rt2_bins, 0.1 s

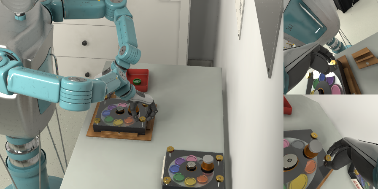R 519 -49 60, -1 -1 -100, 93 37 -1, 28, tips 15 25 125, 24 68 125, 7 68 125. L 350 78 59, 0 0 -100, 97 25 0, 16, tips 17 -32 124, 23 -62 125, 7 -63 125. Base. Camera 690 -1465 1150, -10 82 -57, 99 12 -1

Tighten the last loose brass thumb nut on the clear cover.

0 128 128 128 128 128 155 183 128 128 128 128 128 128 128 128 128 128 128 128 127 128 101 253 127 128 128 128 127 128 128 128 128 128 128 128
